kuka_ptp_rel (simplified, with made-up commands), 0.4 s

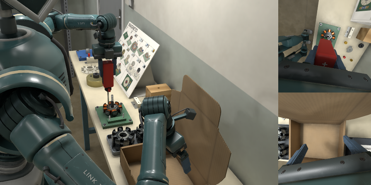R joints 46 50 -53 129 -127 93 49, 416 -179 149, 36 10 -93, 26 -97 0, 110. L joints 72 74 -64 129 -89 100 144, 338 293 216, 0 1 -100, 100 -1 0, 42. Torso joints 472. Base. Camera 95 -741 720, 30 82 -49, 94 -33 3

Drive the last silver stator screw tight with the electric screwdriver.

L: PTP_REL {A1 -0.25, A2 0.02, A3 -0.12, A4 0.11, A5 -0.26, A6 -0.25, A7 0.06}
L: GRIP(31.1)
